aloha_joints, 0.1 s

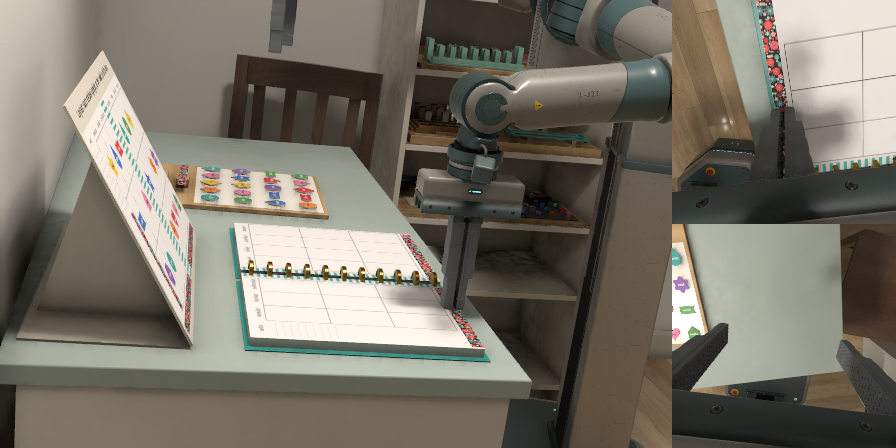R joints 99 16 -87 87 -81 96 -108, 624 -17 232, 0 0 -100, 0 -100 0, 128. L joints 102 114 -111 97 84 -81 -91, 243 766 26, 0 0 -100, 97 25 0, 3. Torso joints 689. Base. Camera 300 2033 478, 8 -96 -28, -99 -12 11
[1.777, 1.987, -1.931, 1.690, 1.465, -1.410, -1.595, 0.03, 1.733, 0.278, -1.524, 1.515, -1.420, 1.670, -1.893, 1.00, 0.689, 0.000, 0.000, 0.000]

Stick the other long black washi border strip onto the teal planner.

[1.769, 1.993, -1.906, 1.722, 1.465, -1.429, -1.571, 0.05, 1.734, 0.279, -1.523, 1.516, -1.419, 1.671, -1.893, 1.00, 0.688, 0.000, 0.000, 0.000]
